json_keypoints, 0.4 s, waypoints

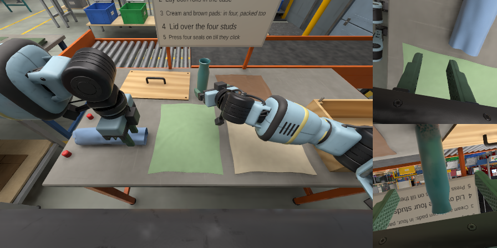R 643 -98 127, 90 21 -38, -24 97 -3, 110. L 410 165 132, 1 -1 -100, 100 0 1, 36. Base. Head 0 53. Camera 197 0 477, 60 0 -80, 0 -100 0
{"right": {"points": [535.5, -123.1, 172.9, 659.1, -160.7, 129.1, 627.7, -34.8, 124.9]}, "left": {"points": [409.1, 166.0, 252.0, 438.1, 164.9, 132.3, 382.0, 164.9, 131.8]}, "base": [0.0, 0.0, 0.000], "head": [0.001, 0.925]}

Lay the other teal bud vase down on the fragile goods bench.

{"right": {"points": [574.3, -111.6, 150.4, 697.7, -152.4, 108.8, 670.8, -25.4, 107.2]}, "left": {"points": [409.1, 166.0, 252.0, 438.1, 164.9, 132.3, 382.0, 164.8, 131.8]}, "base": [0.0, 0.2, 0.000]}
